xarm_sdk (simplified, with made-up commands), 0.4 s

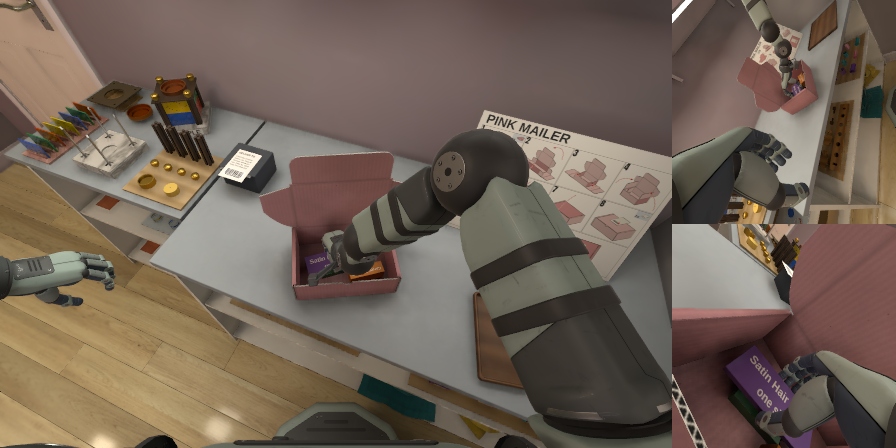R 503 10 37, 2 1 -100, 95 31 3, 45, tips 13 10 105, 17 68 105, 3 68 105, -11 67 102. L 336 404 223, 9 4 -100, -62 79 -2, 35, tips 13 -16 105, 18 -63 105, 4 -63 105, -11 -63 102. Base. Head 0 54. Camera 127 3 710, 58 0 -81, 0 -100 0
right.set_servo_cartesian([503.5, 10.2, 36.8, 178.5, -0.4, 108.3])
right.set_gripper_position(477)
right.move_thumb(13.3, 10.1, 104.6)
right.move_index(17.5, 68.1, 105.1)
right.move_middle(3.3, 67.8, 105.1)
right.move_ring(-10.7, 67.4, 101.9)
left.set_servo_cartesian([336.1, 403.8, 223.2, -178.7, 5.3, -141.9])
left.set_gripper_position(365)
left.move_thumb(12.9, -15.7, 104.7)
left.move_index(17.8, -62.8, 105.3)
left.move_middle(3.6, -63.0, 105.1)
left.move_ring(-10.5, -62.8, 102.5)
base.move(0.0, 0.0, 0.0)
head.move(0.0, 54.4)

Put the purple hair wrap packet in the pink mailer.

right.set_servo_cartesian([503.5, 10.0, 33.7, 178.5, -0.3, 108.4])
right.set_gripper_position(324)
right.move_thumb(13.2, 17.1, 104.2)
right.move_index(17.5, 65.8, 104.6)
right.move_middle(3.4, 65.5, 104.6)
right.move_ring(-10.6, 65.9, 101.7)
left.set_servo_cartesian([335.9, 404.0, 223.1, -178.7, 5.3, -141.9])
left.set_gripper_position(359)
left.move_thumb(12.8, -15.5, 104.4)
left.move_index(17.8, -62.8, 105.4)
left.move_middle(3.6, -63.1, 105.1)
left.move_ring(-10.5, -62.2, 102.3)
base.move(0.1, 0.1, 0.0)
